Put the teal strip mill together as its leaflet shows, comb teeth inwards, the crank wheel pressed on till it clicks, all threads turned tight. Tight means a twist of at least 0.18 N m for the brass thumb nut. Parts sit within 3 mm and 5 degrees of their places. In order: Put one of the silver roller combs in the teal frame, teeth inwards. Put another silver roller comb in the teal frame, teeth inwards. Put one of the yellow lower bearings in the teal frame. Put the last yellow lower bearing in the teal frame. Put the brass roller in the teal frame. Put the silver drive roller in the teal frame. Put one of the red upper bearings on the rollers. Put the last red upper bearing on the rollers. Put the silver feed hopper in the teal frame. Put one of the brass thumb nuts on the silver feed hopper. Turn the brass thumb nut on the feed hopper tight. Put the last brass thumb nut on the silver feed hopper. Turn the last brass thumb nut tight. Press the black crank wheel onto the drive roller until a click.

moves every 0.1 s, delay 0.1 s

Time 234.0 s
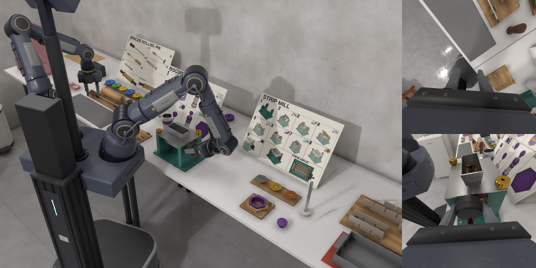C534 R489756602434550556568508573057e495655576 L363734689500600500600500510040e305634657

R493498507
R496498504
R498499502
R500499501
R501499500
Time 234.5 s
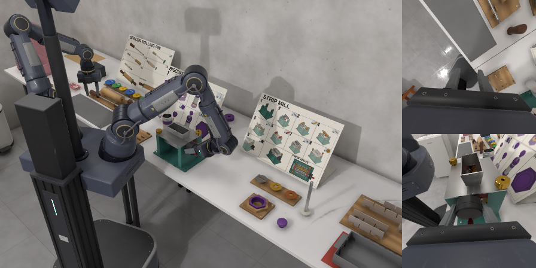C534 R489756602434550556568508573057e495656576 L362734690500600500599500510040e305634656

R501499499
R501498498
R501498498
hold
hold
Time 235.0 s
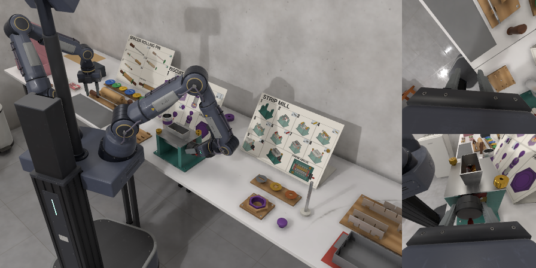C534 R490756602433549556568508573057e495657576 L362734690500600500599500510040e305634657

hold
R499499499501500501517
hold
hold
hold
hold
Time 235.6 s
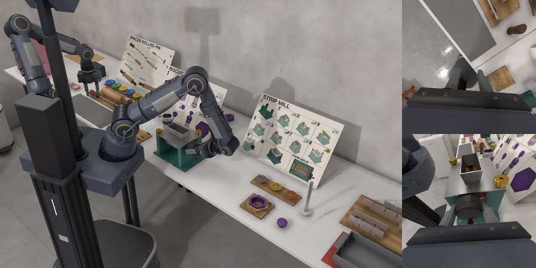C534 R490756601433549556568508573064e496657575 L362734690500600500600500510040e305634656

R499499500500500500500
hold
hold
hold
R501498497
R504495495
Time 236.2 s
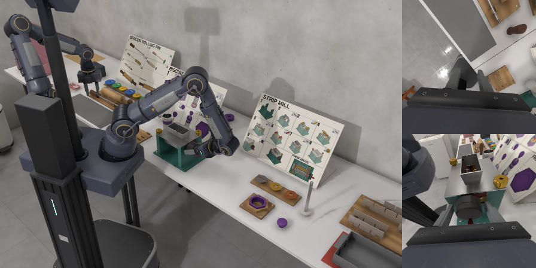C534 R490756602433548556568508573074e496657575 L362734690500600500600500510040e305634656

R509492491
R513489488
R517485485
R519481483
R519475482
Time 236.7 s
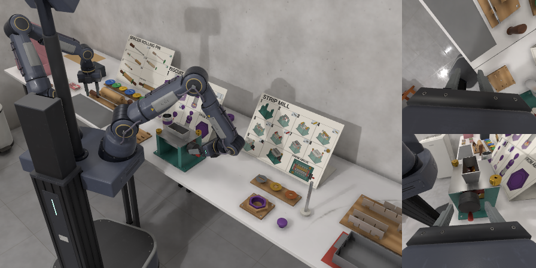C534 R496751596433549556568508573074e495656573 L362734690500600500600500510040e305634656

R518471483
R516468485e492490490
R512471488e492491490
R508478491e494494493
R504486494e496496494
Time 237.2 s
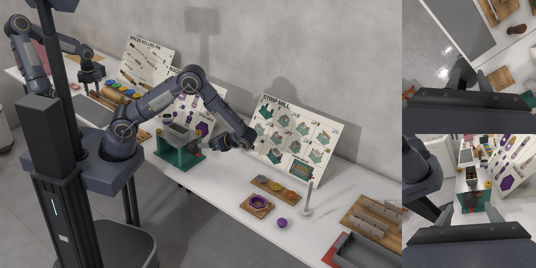C534 R506736588433549556568508573074e491652569 L362734690500600500600500510040e305634656

R501492497
hold
hold
hold
hold
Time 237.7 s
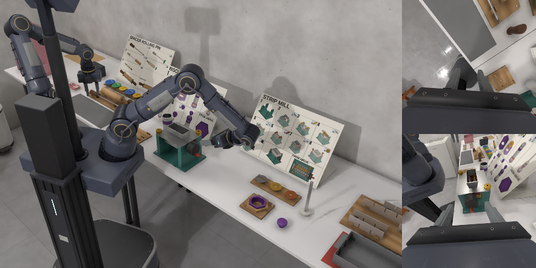C534 R508732586433549556568508573074e490651567 L362734690500600500600500510040e305634657

hold
hold
hold
hold
hold
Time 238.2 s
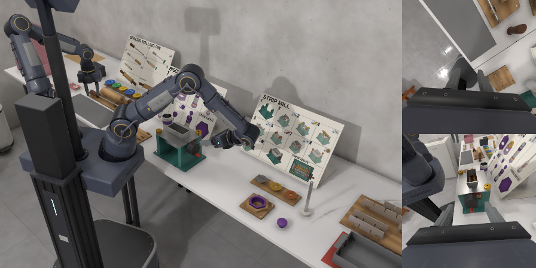C534 R508732586433548556568508573074e491651567 L362734690500600500600500510040e305634657

done
